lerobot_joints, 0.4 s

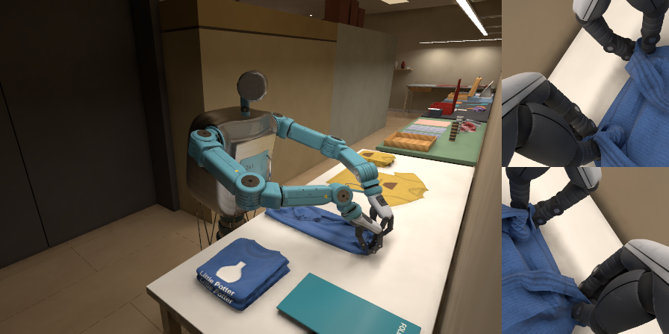R joints 83 18 -77 65 56 -55 26, 675 -68 827, 0 0 -100, 91 42 0, 0, tips 14 44 122, 20 55 125, 4 55 125. L joints 84 15 -79 62 57 -53 26, 678 55 827, 0 0 -100, -90 43 0, 0, tips 15 -36 125, 21 -51 126, 2 -49 125. Torso joints 229. Base. Camera 896 -934 1413, -60 73 -34, 78 63 -1
{"right_j1.pos": 82.6, "right_j2.pos": 17.6, "right_j3.pos": -77.0, "right_j4.pos": 65.2, "right_j5.pos": 55.6, "right_j6.pos": -54.7, "right_j7.pos": 25.9, "right_grip.pos": 0, "right_thumb_x.pos": 13.7, "right_thumb_y.pos": 44.5, "right_thumb_z.pos": 122.0, "right_index_x.pos": 20.3, "right_index_y.pos": 55.4, "right_index_z.pos": 125.0, "right_middle_x.pos": 4.1, "right_middle_y.pos": 55.3, "right_middle_z.pos": 125.2, "left_j1.pos": 84.2, "left_j2.pos": 15.3, "left_j3.pos": -79.4, "left_j4.pos": 62.3, "left_j5.pos": 57.3, "left_j6.pos": -53.3, "left_j7.pos": 25.9, "left_grip.pos": 0, "left_thumb_x.pos": 15.0, "left_thumb_y.pos": -35.9, "left_thumb_z.pos": 124.8, "left_index_x.pos": 21.5, "left_index_y.pos": -51.3, "left_index_z.pos": 125.9, "left_middle_x.pos": 2.0, "left_middle_y.pos": -48.8, "left_middle_z.pos": 125.3, "t1.pos": 228.7, "forward.pos": 0.0, "left.pos": 0.0, "turn_left.pos": 0.0}

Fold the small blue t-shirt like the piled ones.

{"right_j1.pos": 85.8, "right_j2.pos": 20.2, "right_j3.pos": -75.4, "right_j4.pos": 72.4, "right_j5.pos": 56.1, "right_j6.pos": -60.4, "right_j7.pos": 29.3, "right_grip.pos": 0, "right_thumb_x.pos": 18.6, "right_thumb_y.pos": 68.7, "right_thumb_z.pos": 109.9, "right_index_x.pos": 19.7, "right_index_y.pos": 36.2, "right_index_z.pos": 116.2, "right_middle_x.pos": 4.5, "right_middle_y.pos": 43.2, "right_middle_z.pos": 119.4, "left_j1.pos": 88.5, "left_j2.pos": 18.6, "left_j3.pos": -79.8, "left_j4.pos": 69.9, "left_j5.pos": 58.8, "left_j6.pos": -58.0, "left_j7.pos": 29.5, "left_grip.pos": 0, "left_thumb_x.pos": 18.8, "left_thumb_y.pos": -70.7, "left_thumb_z.pos": 108.6, "left_index_x.pos": 18.4, "left_index_y.pos": -27.5, "left_index_z.pos": 114.3, "left_middle_x.pos": 5.3, "left_middle_y.pos": -37.8, "left_middle_z.pos": 118.9, "t1.pos": 228.7, "forward.pos": 0.0, "left.pos": 0.0, "turn_left.pos": 0.0}
